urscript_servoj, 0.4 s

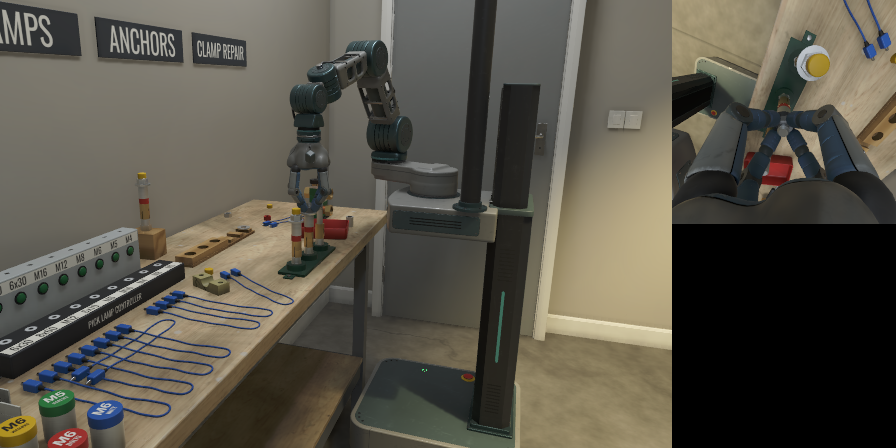R joints 22 -97 27 91 0 62 97, 323 348 150, 0 0 -100, 93 -37 0, 20, tips 0 -20 156, 17 0 157, 0 19 157, -19 0 157. Torso joints 588. Base. Camera -161 1585 452, 30 -92 -26, -95 -32 1
servoj([0.3813, -1.6912, 0.4798, 1.5821, -0.0022, 1.0779, 1.6900])
rq_move(223)
set_thumb([0.000, -0.020, 0.156])
set_index([0.017, 0.000, 0.157])
set_middle([0.000, 0.019, 0.157])
set_ring([-0.019, 0.000, 0.157])
set_torso([0.588])
set_base([0.000, 0.000, 0.0000])

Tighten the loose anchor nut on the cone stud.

servoj([0.3824, -1.6925, 0.4779, 1.5840, -0.0003, 1.0777, 1.6971])
rq_move(220)
set_thumb([0.000, -0.022, 0.156])
set_index([0.020, 0.000, 0.157])
set_middle([0.000, 0.021, 0.157])
set_ring([-0.022, 0.000, 0.157])
set_base([0.000, 0.000, -0.0001])
